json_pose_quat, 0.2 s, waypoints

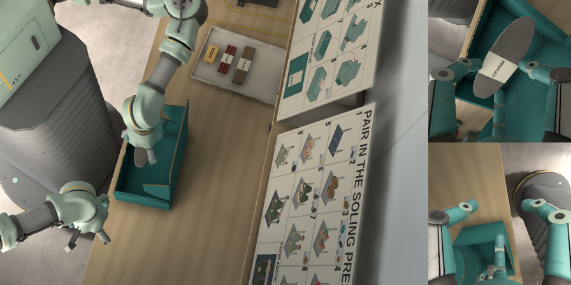R 456 -216 131, 0 2 -100, -93 37 0, 74, tips 0 -45 147, 39 23 147, -39 23 146. L 439 41 123, -1 1 -100, 15 99 0, 64, tips 0 41 146, 34 -19 146, -34 -22 146. Base. Camera 842 -336 1593, -16 31 -94, 84 54 4
{"right": {"position": [0.456, -0.216, 0.131], "rotation": [0.006, -0.562, 0.827, 0.005], "gripper": 0.074, "thumb": [0.000, -0.045, 0.147], "index": [0.039, 0.023, 0.147], "middle": [-0.039, 0.023, 0.146]}, "left": {"position": [0.439, 0.041, 0.123], "rotation": [0.006, -0.076, -0.997, -0.002], "gripper": 0.064, "thumb": [0.000, 0.041, 0.146], "index": [0.034, -0.019, 0.146], "middle": [-0.034, -0.022, 0.146]}, "base": [0.000, 0.000, 0.000]}

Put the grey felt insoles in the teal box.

{"right": {"position": [0.456, -0.217, 0.131], "index": [0.040, 0.023, 0.146]}, "left": {"position": [0.483, 0.013, 0.086], "rotation": [0.002, -0.070, -0.998, 0.001], "gripper": 0.049, "thumb": [0.000, 0.040, 0.146], "index": [0.019, -0.016, 0.142], "middle": [-0.021, -0.019, 0.143]}}
